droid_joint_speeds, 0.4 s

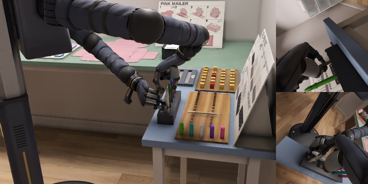R joints 83 69 -102 98 121 -85 -113, 386 -331 131, 0 1 -100, -73 69 0, 20, tips 15 30 124, 24 64 125, 6 65 125, -10 40 66, -21 39 60. L joints 44 -5 -95 75 -12 -3 -24, 383 -328 67, 67 -70 -26, 72 69 1, 0, tips 16 -38 124, 16 -57 125, 6 -45 63, -10 -42 56, -22 -41 51. Torso joints 740. Base. Camera -205 -1308 615, 40 83 -39, 89 -45 -5

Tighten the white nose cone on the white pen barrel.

[0.16, -0.42, -0.18, 0.11, -0.53, -0.65, -1.21, 0.79, 0.000, 0.000, 0.000, 0.000, 0.000, 0.000, 0.000, 0.000, 0.000, 0.000, 0.000, 0.000, 0.000, 0.000, 0.000, 0.03, 0.00, -0.01, 0.03, 0.01, -0.03, 0.01, 1.00, 0.000, 0.000, 0.000, 0.000, 0.000, 0.000, 0.000, 0.000, 0.000, 0.000, 0.000, 0.000, 0.000, 0.000, 0.000, -0.010, 0.000, 0.000, 0.000]
